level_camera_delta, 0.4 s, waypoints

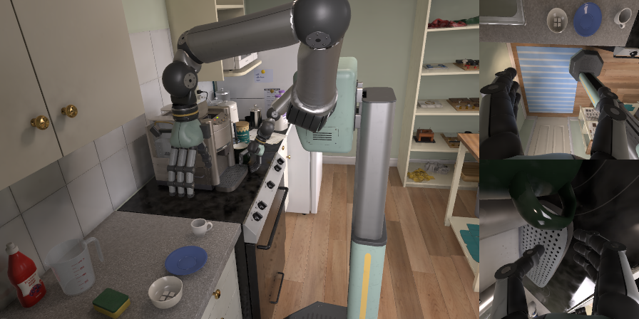R -26 747 1590, -52 85 -5, 85 52 9, 48, tips 0 -33 145, 23 31 147, 0 32 147, -23 32 147. L -139 351 715, 0 100 0, 33 0 94, 126, tips 0 76 145, 23 -74 147, 0 -74 147, -23 -74 147. Base. Camera 790, -3 41 91, 100 9 0

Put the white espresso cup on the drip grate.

R530468414500528507522t500489500i500512500m500511500r500511500 L501500499500500500500 B500500500
